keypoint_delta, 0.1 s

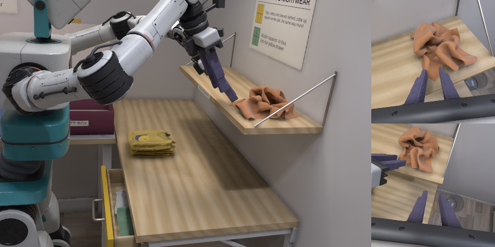R 115 247 949, 46 86 19, 38 0 -92, 30. L 184 329 1138, 67 74 0, 1 0 -100, 31. Base. Camera 1504, 3 36 93, 100 -9 0

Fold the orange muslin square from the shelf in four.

R500500500 L501501500501499500501499500 B500500500
